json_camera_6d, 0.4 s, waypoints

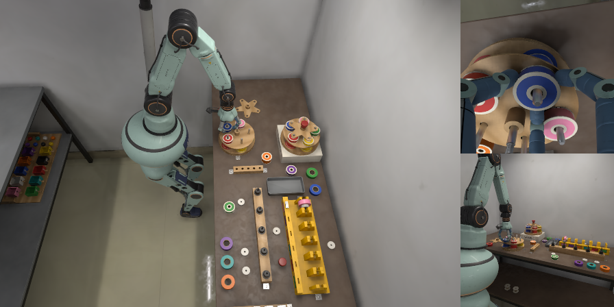R -14 -136 1532, 0 55 84, 57 -69 45, 46, tips 0 -32 146, 27 15 146, -26 15 146. Base. Camera 1290, 0 -54 -84
{"arm": {"position": [-0.014, -0.136, 1.532], "rotation": [-0.823, -0.478, 0.308, 0.568, -0.688, 0.451], "gripper": 0.046, "thumb": [0.000, -0.032, 0.146], "index": [0.027, 0.015, 0.146], "middle": [-0.026, 0.015, 0.146]}, "base": [0.000, 0.000, 0.000]}

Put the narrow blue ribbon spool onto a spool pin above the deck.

{"arm": {"position": [-0.014, -0.134, 1.535], "rotation": [-0.828, -0.470, 0.306, 0.561, -0.692, 0.455], "gripper": 0.031, "thumb": [0.000, -0.019, 0.142], "index": [0.013, 0.006, 0.140], "middle": [-0.011, 0.007, 0.140]}, "base": [-0.001, 0.000, 0.000]}
